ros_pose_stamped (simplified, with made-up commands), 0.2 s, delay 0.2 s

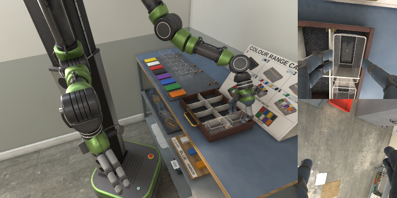R 294 -427 174, 46 -31 -83, 69 -47 56, 126, tips 0 -75 146, 12 74 147, -12 74 147. L 660 42 70, -1 -1 -100, 60 -80 0, 46, tips 0 32 145, 12 -31 147, -12 -31 147. Base. Camera 513 -628 643, -31 73 -60, 94 33 -9
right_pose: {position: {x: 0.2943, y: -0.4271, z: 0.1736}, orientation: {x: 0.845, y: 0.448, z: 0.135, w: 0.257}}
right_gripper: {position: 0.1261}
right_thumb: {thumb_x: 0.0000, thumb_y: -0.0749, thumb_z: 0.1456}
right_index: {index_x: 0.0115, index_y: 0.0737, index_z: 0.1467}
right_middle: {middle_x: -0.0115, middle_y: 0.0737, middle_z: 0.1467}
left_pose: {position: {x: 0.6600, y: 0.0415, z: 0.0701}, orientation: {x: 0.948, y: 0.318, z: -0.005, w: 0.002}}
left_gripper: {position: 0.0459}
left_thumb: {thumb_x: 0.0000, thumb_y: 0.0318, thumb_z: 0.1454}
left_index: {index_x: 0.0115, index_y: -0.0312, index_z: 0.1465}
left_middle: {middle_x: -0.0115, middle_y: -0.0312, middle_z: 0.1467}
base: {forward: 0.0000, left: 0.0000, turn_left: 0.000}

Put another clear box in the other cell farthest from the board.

right_pose: {position: {x: 0.2941, y: -0.4270, z: 0.1735}, orientation: {x: 0.845, y: 0.448, z: 0.135, w: 0.257}}
right_index: {index_x: 0.0115, index_y: 0.0736, index_z: 0.1468}
right_middle: {middle_x: -0.0115, middle_y: 0.0736, middle_z: 0.1468}
left_pose: {position: {x: 0.6598, y: 0.0416, z: 0.0692}, orientation: {x: 0.948, y: 0.318, z: -0.005, w: 0.002}}
left_gripper: {position: 0.0505}
left_thumb: {thumb_x: 0.0000, thumb_y: 0.0347, thumb_z: 0.1455}
left_index: {index_x: 0.0115, index_y: -0.0343, index_z: 0.1465}
left_middle: {middle_x: -0.0115, middle_y: -0.0343, middle_z: 0.1466}
base: {forward: 0.0001, left: -0.0001, turn_left: 0.000}
